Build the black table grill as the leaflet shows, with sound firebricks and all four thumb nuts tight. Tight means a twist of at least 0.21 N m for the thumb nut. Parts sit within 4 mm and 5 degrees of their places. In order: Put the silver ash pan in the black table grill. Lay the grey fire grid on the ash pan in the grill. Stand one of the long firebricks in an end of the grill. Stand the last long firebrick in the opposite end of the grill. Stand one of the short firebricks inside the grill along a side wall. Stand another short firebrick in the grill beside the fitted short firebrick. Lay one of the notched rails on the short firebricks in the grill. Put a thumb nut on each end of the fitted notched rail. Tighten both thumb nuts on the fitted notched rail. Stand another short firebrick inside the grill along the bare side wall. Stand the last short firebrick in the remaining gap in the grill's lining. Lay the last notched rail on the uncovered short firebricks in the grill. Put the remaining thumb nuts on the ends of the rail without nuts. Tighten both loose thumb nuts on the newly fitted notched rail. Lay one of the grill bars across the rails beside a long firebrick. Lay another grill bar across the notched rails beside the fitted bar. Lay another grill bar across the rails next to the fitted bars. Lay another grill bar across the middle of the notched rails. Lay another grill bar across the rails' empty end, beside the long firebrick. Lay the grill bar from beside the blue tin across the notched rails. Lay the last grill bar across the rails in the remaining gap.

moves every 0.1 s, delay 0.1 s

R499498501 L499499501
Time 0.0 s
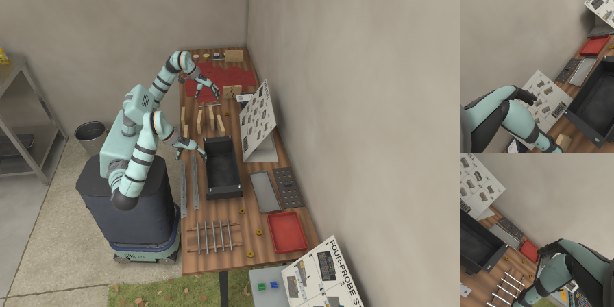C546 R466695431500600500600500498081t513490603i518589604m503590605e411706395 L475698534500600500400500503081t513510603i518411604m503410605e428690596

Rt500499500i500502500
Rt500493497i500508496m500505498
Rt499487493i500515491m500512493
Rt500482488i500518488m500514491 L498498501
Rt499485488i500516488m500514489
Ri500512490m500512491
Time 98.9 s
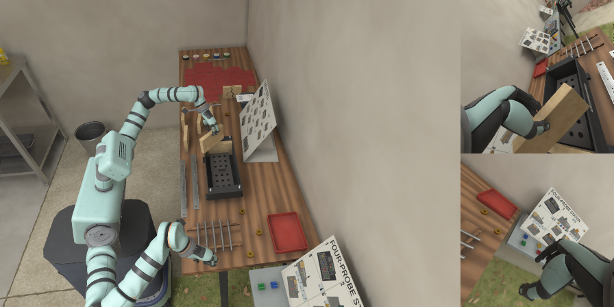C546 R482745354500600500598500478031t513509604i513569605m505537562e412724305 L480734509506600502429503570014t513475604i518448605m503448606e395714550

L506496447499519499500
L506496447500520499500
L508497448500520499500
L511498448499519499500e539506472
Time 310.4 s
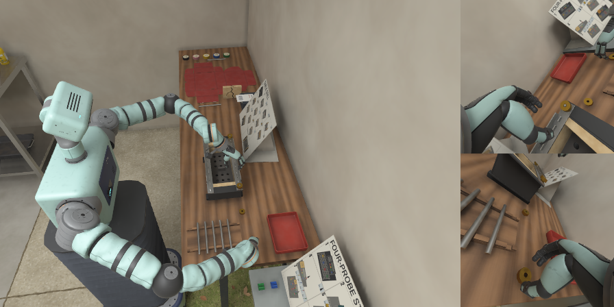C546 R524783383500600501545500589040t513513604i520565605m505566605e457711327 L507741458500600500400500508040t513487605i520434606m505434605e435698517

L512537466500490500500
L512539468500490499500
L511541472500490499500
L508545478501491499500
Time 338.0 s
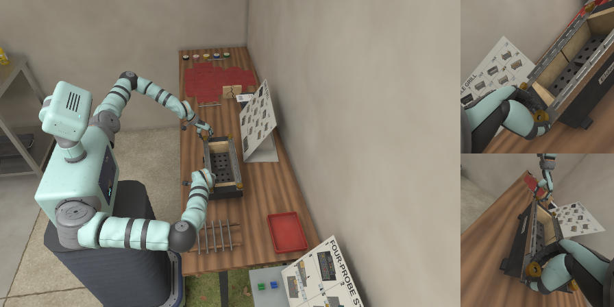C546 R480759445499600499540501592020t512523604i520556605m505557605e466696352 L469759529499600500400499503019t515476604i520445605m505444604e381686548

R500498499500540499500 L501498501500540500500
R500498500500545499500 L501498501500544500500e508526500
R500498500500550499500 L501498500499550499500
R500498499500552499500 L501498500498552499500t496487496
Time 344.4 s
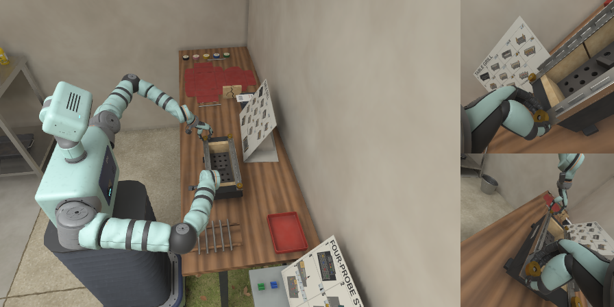C546 R481759445500600499511501599020t512525604i520558605m505556605e466700353 L469759529499600500404499472019t515476604i520445605m506443604e383689548

R498498499501542500500i499491498 L500498501499543500500t498487496
R499498500501540499500 L500498501500540499500
R499497500501541499500t503512497 L501498501500540499500t497489497i499504499m501505498
R499497500500546499500t503511497i499493498m500495498 L501498501500545500500t496491497m501504498e512527499
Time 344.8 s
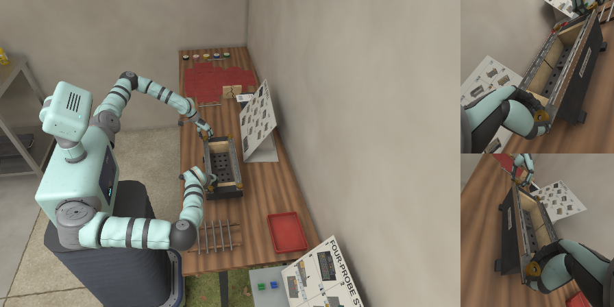C546 R480759445499600500567501574019t512524604i520557605m505555605e466697354 L469759529499600501406499535019t516476604i520445605m505444605e381686548

R499498500500550499500t502509498m500496499 L501498500499551499500t495492498i500503499m501503499
R499498500500552499500t502507498i499495498m500497499 L501498500498553499500t495493498i500502499
R500497500500551499500t501505499i499497499m500498499e494493545 L501498499499551500500t496495499m500502500
R500497500499542499500t501502500i500499500m500499500 L501497499500543500500t500499500i499501500m500501500
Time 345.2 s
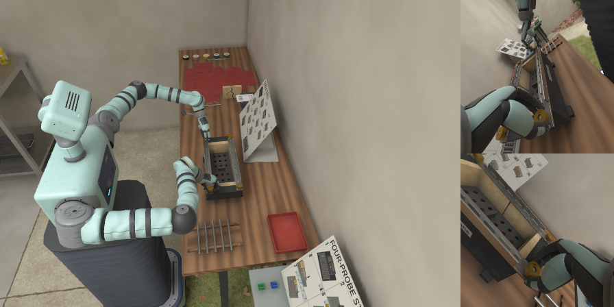C546 R480759445499600501600501508020t512523604i520557605m505555605e465698368 L469759529500600500455500589020t515476604i520444605m506443605e389698547

R500497500499531499500t501500500i500501501m500501500 L501497498500532500500t501501500i499500500m500500499
R500497499499517499500t501500500i500502500m500502500 L501498498500517500500t501501500i499499500m500499499
Rt502500500i500503500m500502500 Lt500502500i500499500m500498500
Rt502499500i500504500m500503500 L499497498t500502500i500498500m500497500
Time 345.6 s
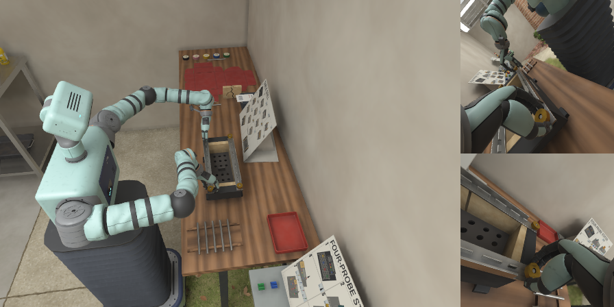C546 R480759445500600500595500470024t511521605i520557605m505556605e463695380 L469759529500600500492500600023t516479604i520443605m506443604e400703543

R499498499t502498499m500503500 Lt499502500i500498500m500498500
hold
R499499499500498500500 L499498499500498500500
R499499499501489500500 L499498499500489500500
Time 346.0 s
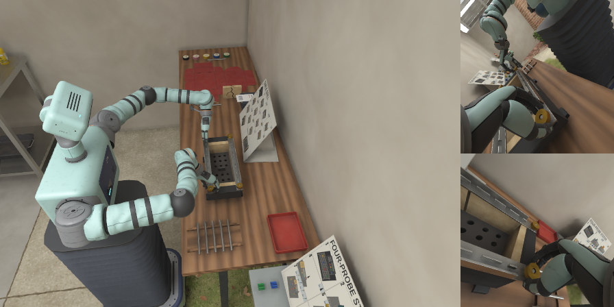C546 R480759445500600500595500470029t513519604i520561605m505559605e463694381 L469759529500600500492500600028t516481605i520441605m506440605e400703543

R499498499501477500500 L499499499500477500500
R498498498500462500500 L498498498500462500500t498501500i500499500e471486510
R498499498500451500500t500500501m500501500 L498497498501451499500m500499501
R499499498500446501500 L498498499501446499500t498501500
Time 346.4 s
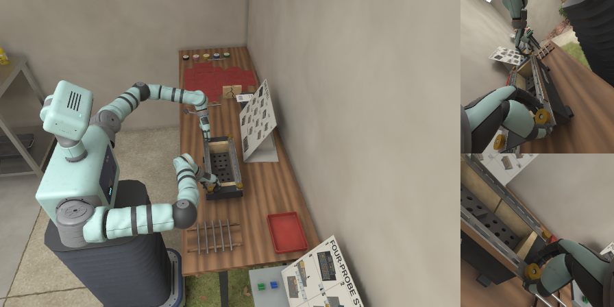C546 R480759446500600499599500514029t513519604i520561605m505560605e465697371 L469759529499600500450499586028t515481604i520440605m506440605e392699546

R499499498501446501500 L499499499500446499500
R500499498501452500500 L500498499500453499500
R500499499501458500500 L499498498499459499500
R500499500501460501500 L499499498499461499500
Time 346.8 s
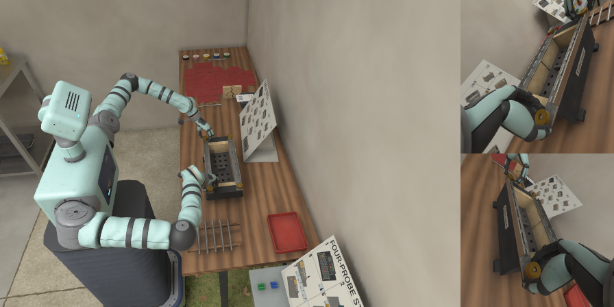C546 R480759445500600499562501578030t513519605i520561605m505561605e466699355 L469759529499600501404498528030t513481604i520440605m506439606e382688548

R500498499500459501500t500499500 L499498498500459499500
R500497499500457501500 L499497499501456499500
R500498499501453501500e497524507 L500497500501452499500
R500498499501449501500t500502500i500498500m500499500 L500498499501449500500t499498500i500501500m500502500
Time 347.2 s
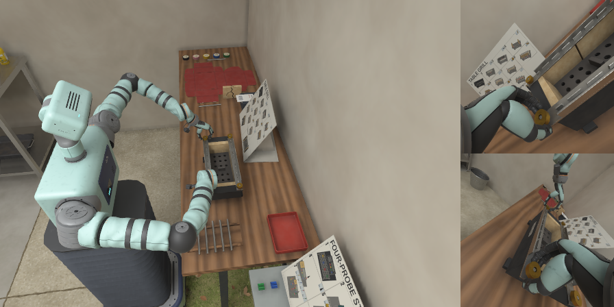C546 R481759445501600498502502600030t513518605i520561605m505561605e466698352 L469759529499600499406499465030t513481604i520439605m506439606e382688548

R499498499501458501500t500505500i500495500m500495500 L500498498501458500500t499496500i500505500m500505500e526517495
R498498501501473501500i500499500 L500498499501473500500
R498498500500494501500t500502500i500498500m500499500 L499499499501494500500t500496499i500501500m500502499
R498498499500515500500t500506498i499497499m500499499 L498498499501514501500t501490498i500502499m499502498
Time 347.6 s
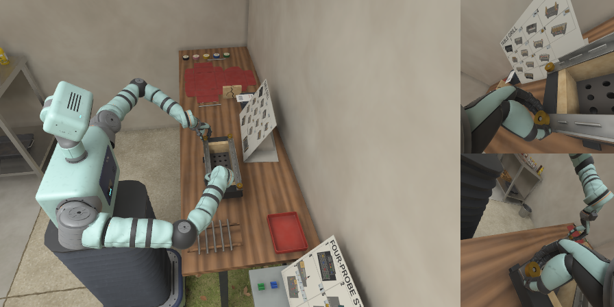C546 R481759445500600500452500588024t513521605i520558606m505557605e464707360 L470759529501600499436500423024t512480605i520444605m506443606e390694547

R498499498500533499500t501510497i499494498m500498498 L497498499501532501500t502485496i500504499m499504498
R499499498499545499500t501512496m500496498 L498498499500545500500t501484496m500505498
R499498499500548500500t503512497i499494499m500495499 L499498500500549500500i499504499
R498498499501546500500t503512497i499492499m500494499 L499499501500547500500t499485496i499506498m500508498
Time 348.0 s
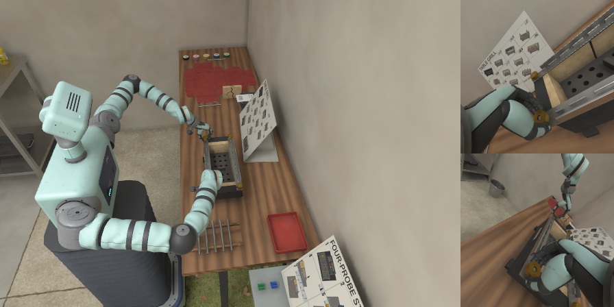C546 R481759445500600498504502600021t512524604i520558605m505557604e466701353 L469759529499600500406499465021t514477604i520444605m505443605e384690548

R498498500501543500500i499492498 L500499501499544500500i499507498
R499498500501541500500t503514497i499491498m500493498 L500498501500541500500
R499498500501540499500 L501498501500539499500
R499498500500543499500 L501498501500543499500e507523500
